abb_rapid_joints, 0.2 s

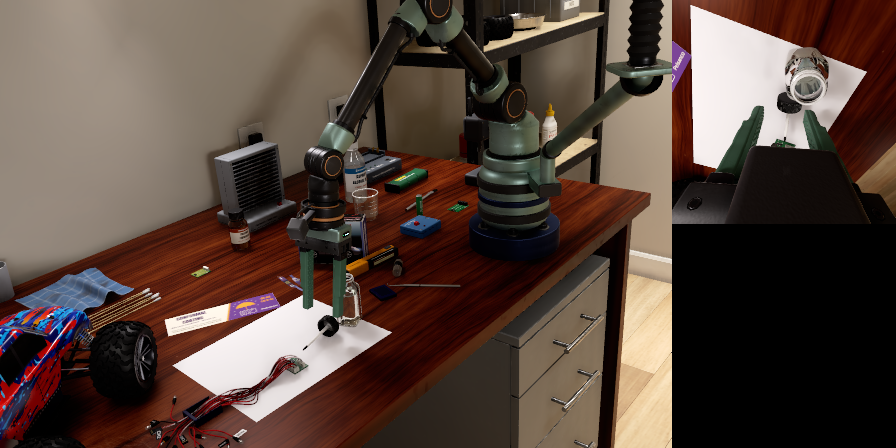R joints -36 37 99 36 159, 382 278 55, 11 8 -99, -83 55 -5, 46. Camera 330 1214 579, 2 -92 -38, -99 2 -10
MoveAbsJ [-36.0,36.9,99.4,35.7,159.3], vmax, fine, tool0;
g_MoveTo 46.0;

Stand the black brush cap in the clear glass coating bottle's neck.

MoveAbsJ [-36.5,39.4,99.6,32.9,159.8], vmax, fine, tool0;
